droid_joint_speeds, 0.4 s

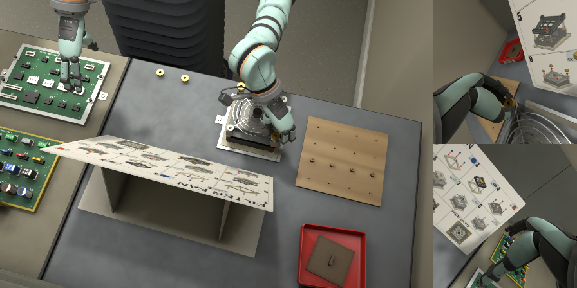R joints 122 25 -119 104 -126 59 -81, 461 16 245, 0 0 -100, 100 0 0, 81, tips 13 -10 103, 18 89 104, 3 90 105. L joints 13 20 5 103 27 -118 95, 441 416 97, 0 2 -100, -49 -87 -1, 13, tips 13 -27 104, 20 -53 105, 5 -51 105. Torso joints 374. Base. Camera 841 386 933, -38 -10 -92, -25 97 0

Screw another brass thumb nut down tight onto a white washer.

[0.00, 0.01, 0.00, 0.01, -0.01, -0.01, 0.00, 0.00, 0.000, 0.000, 0.000, 0.000, 0.000, 0.000, 0.000, 0.000, 0.000, -0.36, 0.97, -0.19, 0.01, 1.21, 1.60, -2.27, 1.00, 0.000, 0.000, 0.000, 0.000, 0.000, 0.000, 0.000, 0.000, 0.000, 0.000, 0.000, 0.000, 0.000]
